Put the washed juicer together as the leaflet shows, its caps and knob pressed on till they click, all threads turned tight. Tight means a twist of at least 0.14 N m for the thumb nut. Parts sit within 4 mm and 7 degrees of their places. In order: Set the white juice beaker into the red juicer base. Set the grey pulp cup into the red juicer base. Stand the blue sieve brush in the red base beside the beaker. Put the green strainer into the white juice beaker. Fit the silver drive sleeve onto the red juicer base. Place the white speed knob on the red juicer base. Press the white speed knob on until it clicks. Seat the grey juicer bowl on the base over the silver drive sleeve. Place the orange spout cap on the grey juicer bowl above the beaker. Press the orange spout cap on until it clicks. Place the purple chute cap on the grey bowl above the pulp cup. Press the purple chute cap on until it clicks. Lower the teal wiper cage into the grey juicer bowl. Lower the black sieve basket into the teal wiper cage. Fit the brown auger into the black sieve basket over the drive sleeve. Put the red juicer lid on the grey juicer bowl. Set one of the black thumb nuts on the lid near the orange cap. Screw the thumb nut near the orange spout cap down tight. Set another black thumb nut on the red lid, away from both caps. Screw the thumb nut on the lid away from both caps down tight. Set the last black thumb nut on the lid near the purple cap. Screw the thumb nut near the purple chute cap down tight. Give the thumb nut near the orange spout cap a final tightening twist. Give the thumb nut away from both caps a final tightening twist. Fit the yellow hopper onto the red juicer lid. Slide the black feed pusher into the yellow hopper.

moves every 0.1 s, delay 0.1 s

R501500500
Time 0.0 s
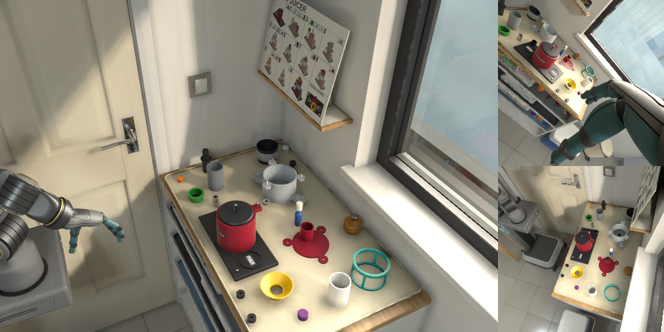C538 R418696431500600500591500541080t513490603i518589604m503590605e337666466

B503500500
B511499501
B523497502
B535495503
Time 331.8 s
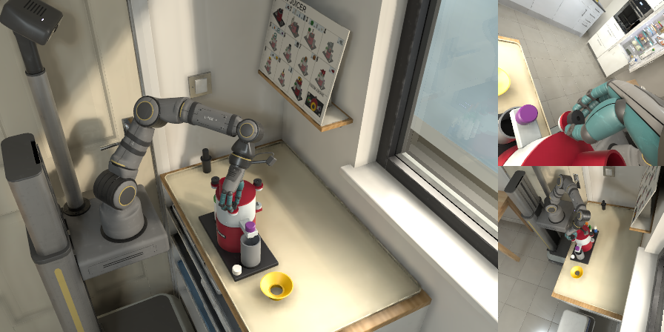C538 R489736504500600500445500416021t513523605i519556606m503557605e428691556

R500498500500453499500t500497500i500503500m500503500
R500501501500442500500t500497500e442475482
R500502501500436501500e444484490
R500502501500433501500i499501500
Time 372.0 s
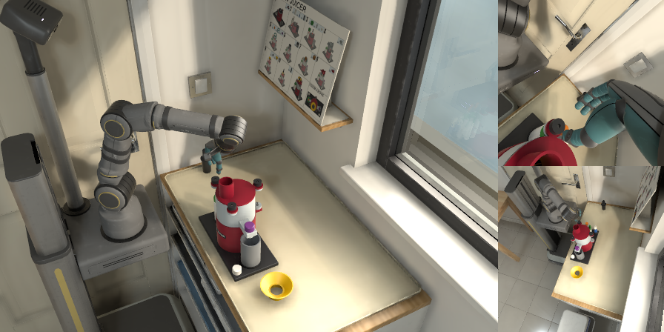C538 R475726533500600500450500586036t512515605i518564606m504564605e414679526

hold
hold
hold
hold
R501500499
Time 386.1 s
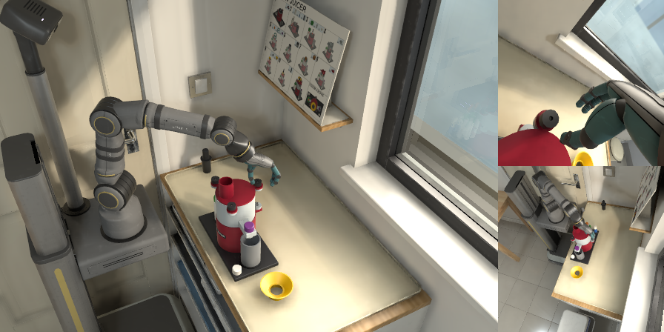C538 R511730522500600500600500503049t513509605i518570606m503570606e408678528

R507524440500497500500t500481496i500518496m500519497
R504530441500497500500t500482493i500517493m500518494
R504534443499497499500t499485492i500516492m500516492
R506537446t498490494
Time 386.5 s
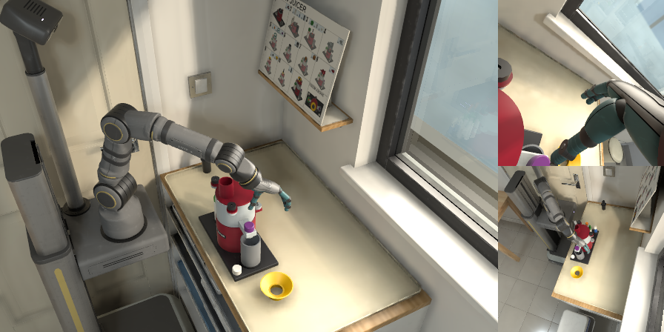C538 R514736503499600501600501506080t513489603i518589604m503590604e416680523

R508540449499498500500t500494496
R509544454500498500500
R510549458500498500500i500500499
R509554468e522523469
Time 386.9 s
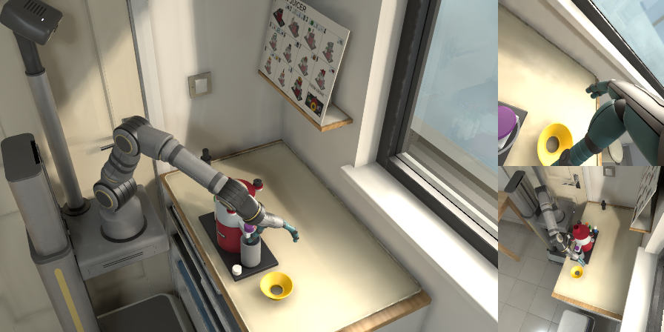C538 R517752482500600500600500510080t512477596i518602597m503603598e426685514

R508557477500499500500e519523472
R505550487
R502539494
R501523499
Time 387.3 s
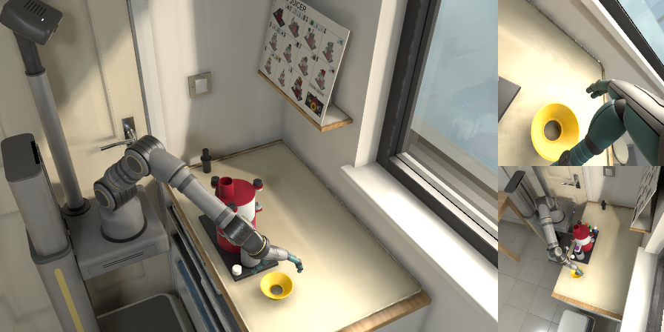C538 R520771472499600501599501511080t513476596i518602596m503603597e434693504

hold
hold
hold
R500507500
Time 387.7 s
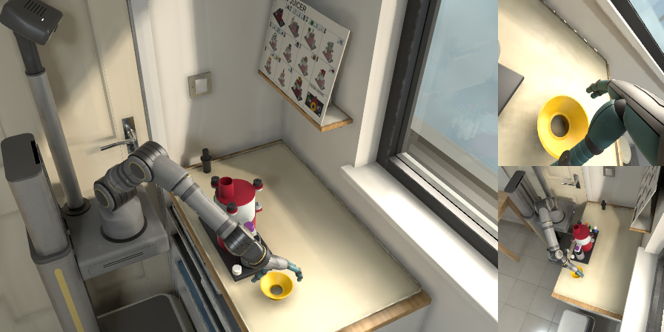C538 R520777472500600500599500511080t513476596i518602596m503603597e435695502

R500516499
R500521499
R500519499
R500512500
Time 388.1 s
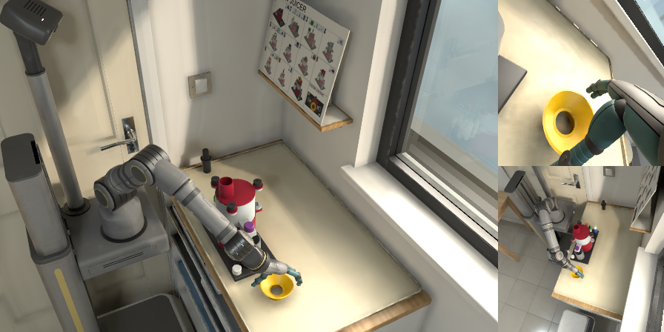C538 R520783471500600501599500511080t513476596i518602596m503603597e436697500

hold
hold
hold
Rt494500500i501495504
Rt491507504i501491505
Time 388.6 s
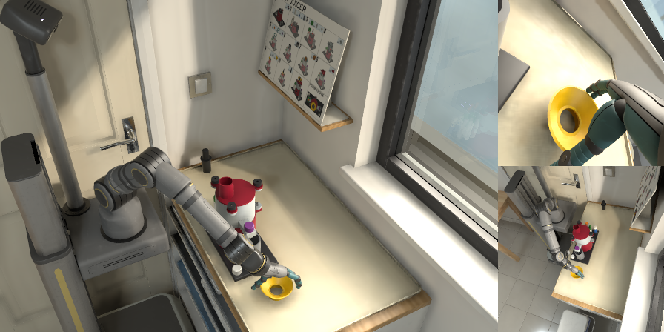C538 R520785471500600500599500511080t513476596i518602596m503603597e437698499

Rt492514507i501487506
Rt492515506i500487505
Rt495518505i500486504
Rt496518503i499486503
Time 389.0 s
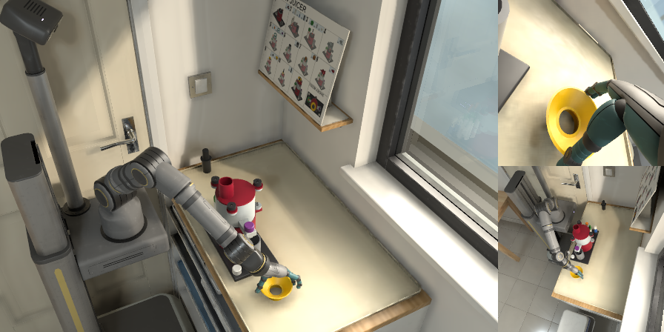C538 R520785471500600500599500511080t504485600i519591602m503603597e437698499

Rt498519504i499486503
Rt498519503
Rt500519503
hold
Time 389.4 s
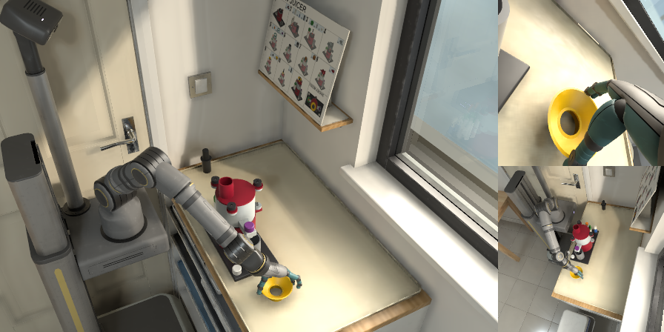C538 R520785471500600500599500511080t496490600i520590602m503603597e437698499

hold
R500484501
R499467502
R497451505
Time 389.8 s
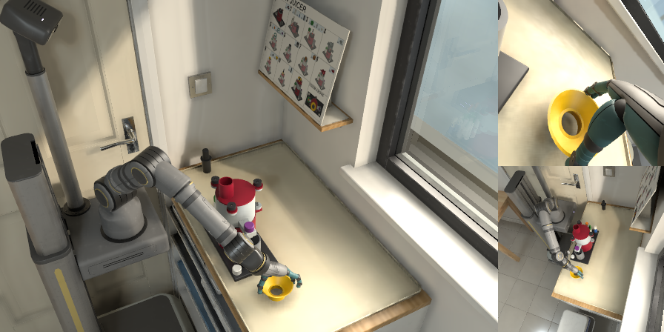C538 R520782471500600501599500511080t495492600i520590602m503603597e436698500

R494444510
R492442515
R489443520
R486445525
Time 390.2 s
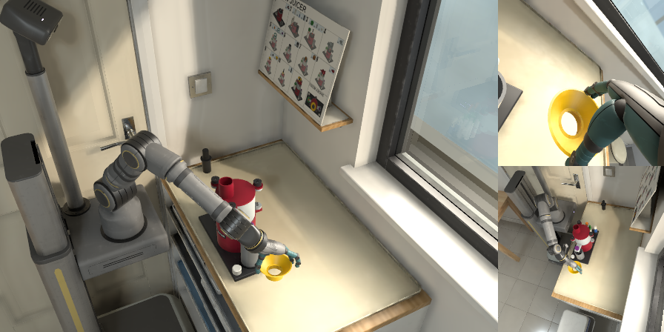C538 R518762475500600500599500511080t495492600i520590602m503603597e431690507

R484447528
R483449531
R482451533
R481453535
